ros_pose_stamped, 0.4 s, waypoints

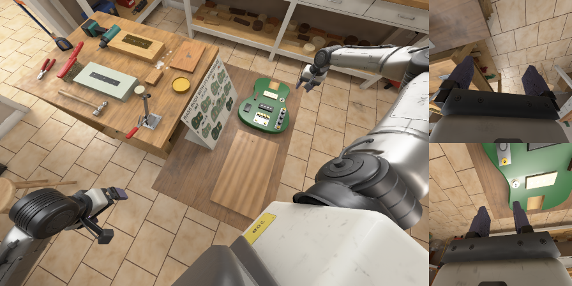R 297 -747 200, 0 1 -100, 91 42 0, 45. L 400 240 315, 0 0 -100, 0 100 0, 94. Base. Camera 201 -36 808, 26 -23 -94, -66 -75 0
right_pose: {position: {x: 0.2974, y: -0.7466, z: 0.1998}, orientation: {x: -0.537, y: -0.844, z: -0.003, w: 0.001}}
right_gripper: {position: 0.0453}
left_pose: {position: {x: 0.3999, y: 0.2395, z: 0.3149}, orientation: {x: 0.000, y: 1.000, z: 0.000, w: 0.000}}
left_gripper: {position: 0.0940}
base: {forward: 0.0000, left: 0.0000, turn_left: 0.000}

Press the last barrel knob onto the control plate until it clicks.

right_pose: {position: {x: 0.3102, y: -0.7904, z: 0.2097}, orientation: {x: -0.537, y: -0.844, z: 0.002, w: 0.001}}
right_gripper: {position: 0.0603}
left_pose: {position: {x: 0.3999, y: 0.2397, z: 0.3147}, orientation: {x: 0.000, y: 1.000, z: 0.000, w: 0.000}}
base: {forward: -0.0001, left: -0.0001, turn_left: 0.000}
